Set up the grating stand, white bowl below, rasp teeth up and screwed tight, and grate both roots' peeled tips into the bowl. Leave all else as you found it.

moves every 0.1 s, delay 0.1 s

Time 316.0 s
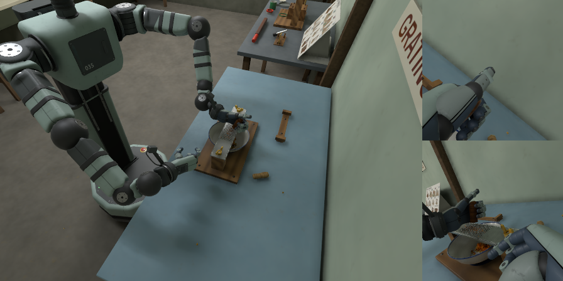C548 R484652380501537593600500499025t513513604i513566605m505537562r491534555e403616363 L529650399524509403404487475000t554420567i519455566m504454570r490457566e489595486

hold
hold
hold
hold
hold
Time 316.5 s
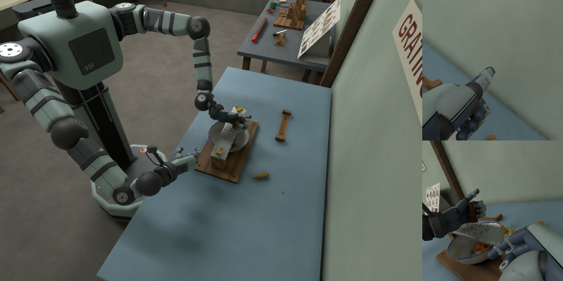C548 R484652380501537593600500499025t513513604i513566605m505537562r491534555e403616363 L529650398524509403404487475000t554420567i519455566m504454570r490457566e489595486

L496498502i500499500
L493498503
L491498504i500499501
L491499504
L491499503
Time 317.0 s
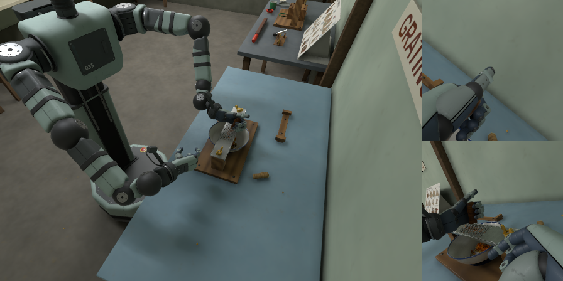C548 R484652380501537593600500499025t513513604i513566605m505537562r491534555e403616363 L527650399524509403404487475000t554420567i519455566m504454570r490457566e489594486

L492500503
L494500502
Li500499503m500498503r500499504
Li500498504m500498504r500498505
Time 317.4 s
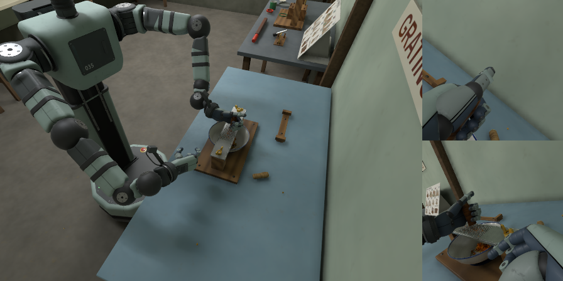C548 R484652380501537593600500499025t513513604i513566605m505537562r491534555e403616363 L524650400524509403404487475000t554420567i519454567m504454570r490457566e489594485

Lm500498504
hold
hold
Lr500499500
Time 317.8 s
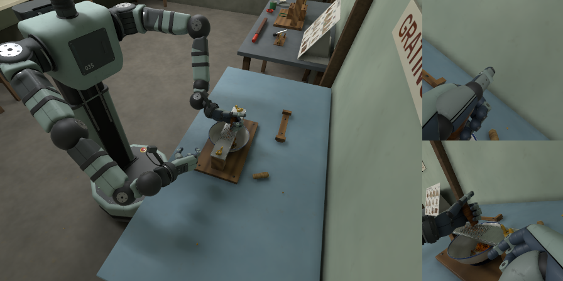C548 R484652380501537593600500499025t513513604i513566605m505537562r491534555e403616363 L524650400524509403404487475000t554420567i519453571m504452574r490456571e489594485

hold
hold
hold
hold
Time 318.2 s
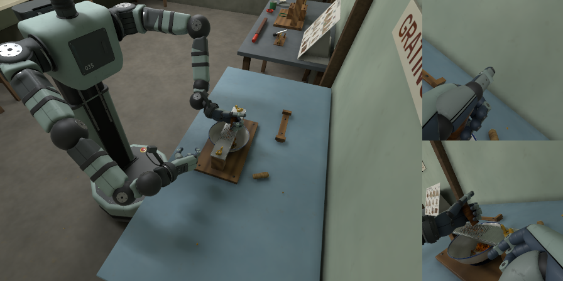C548 R484652380501537593600500499025t513513604i513566605m505537562r491534555e403616363 L524650400524509403404487475000t554420567i519452571m504452574r490455571e489594485

Li500501500r500500499
hold
hold
hold
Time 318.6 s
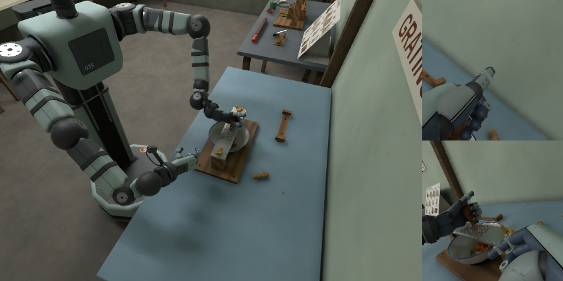C548 R484652380501537593600500499025t513513604i513566605m505537562r491534555e403616363 L524650400524509403404487475000t554420567i519453571m504452574r490455571e489594485

Lr500500499
hold
hold
hold
